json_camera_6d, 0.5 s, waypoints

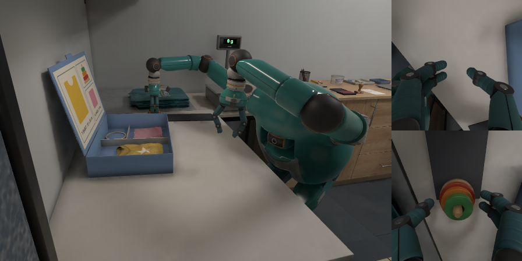R -217 -103 1309, -4 92 40, 19 40 -90, 83, tips 0 -51 145, 12 50 147, -12 49 147. L 111 0 862, -12 92 37, -97 -19 16, 35, tips 0 27 145, 12 -26 146, -12 -26 146. Base. Camera 1243, 4 -91 -40
{"right": {"position": [-0.217, -0.103, 1.309], "rotation": [0.981, -0.034, 0.189, 0.187, 0.396, -0.899], "gripper": 0.083, "thumb": [0.000, -0.051, 0.145], "index": [0.012, 0.050, 0.147], "middle": [-0.012, 0.049, 0.147]}, "left": {"position": [0.111, 0.000, 0.862], "rotation": [-0.220, 0.340, -0.914, -0.968, -0.192, 0.162], "gripper": 0.035, "thumb": [0.000, 0.027, 0.145], "index": [0.012, -0.026, 0.146], "middle": [-0.012, -0.026, 0.146]}, "base": [0.000, 0.000, 0.000]}

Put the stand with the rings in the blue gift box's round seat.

{"right": {"position": [-0.218, -0.086, 1.316], "rotation": [0.982, -0.045, 0.183, 0.186, 0.397, -0.899], "gripper": 0.083, "thumb": [0.000, -0.051, 0.145], "index": [0.012, 0.049, 0.147], "middle": [-0.012, 0.050, 0.146]}, "left": {"position": [0.111, 0.000, 0.862], "rotation": [-0.220, 0.340, -0.914, -0.968, -0.192, 0.162], "gripper": 0.035, "thumb": [0.000, 0.028, 0.145], "index": [0.012, -0.026, 0.146], "middle": [-0.012, -0.026, 0.146]}, "base": [0.000, 0.000, 0.000]}
